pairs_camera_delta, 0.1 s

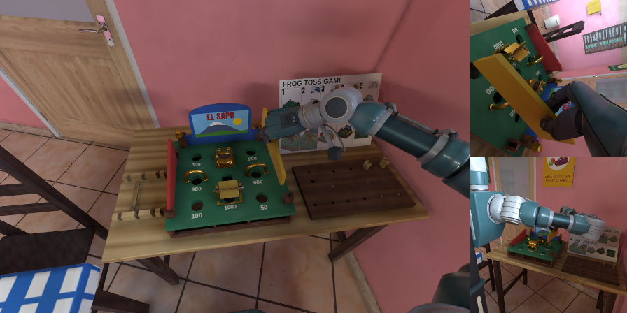R 111 -58 628, -8 14 99, -99 10 -9, 5, tips 15 38 124, 24 57 125, 7 58 125, -10 42 56, -22 41 51. Base. Head -8 50. Camera 672, 0 -64 -77

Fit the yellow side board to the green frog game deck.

position x=+33 y=+14 z=+23 rotation rx=-0.2 ry=+0.2 rz=-0.1 grip=-5 thumb thumb_x=+3 thumb_y=+21 thumb_z=-8 index index_x=-2 index_y=-10 index_z=-4 middle middle_x=-2 middle_y=-9 middle_z=-4 ring ring_x=+0 ring_y=+0 ring_z=+0 little little_x=+0 little_y=+0 little_z=+0 | base forward=+0 left=+0 turn_left=+0.0
